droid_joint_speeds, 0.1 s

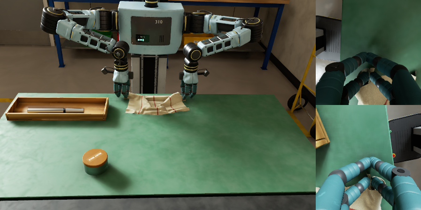R joints 109 46 -117 131 91 -71 -86, 343 -133 22, 0 0 -100, -98 21 0, 0, tips 18 -2 131, 19 6 133, -19 11 131, -19 -4 131. L joints 103 57 -112 133 -92 77 85, 345 174 22, 0 0 -100, 99 17 0, 0, tips 18 2 131, 19 -7 133, -19 -5 132, -19 9 132. Torso joints 655. Base. Camera 1448 -42 706, -83 6 -56, 4 100 4

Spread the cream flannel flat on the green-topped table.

[0.00, 0.01, 0.00, 0.01, -0.01, 0.00, 0.00, 0.99, 0.000, 0.000, 0.000, 0.000, 0.000, 0.000, 0.000, 0.000, 0.000, 0.000, 0.000, 0.000, 0.00, -0.02, 0.01, 0.00, 0.00, 0.00, 0.02, 1.00, 0.000, 0.000, 0.000, 0.000, 0.000, 0.000, 0.000, 0.000, 0.000, 0.000, 0.000, 0.000, 0.000, 0.000, 0.000, 0.00]
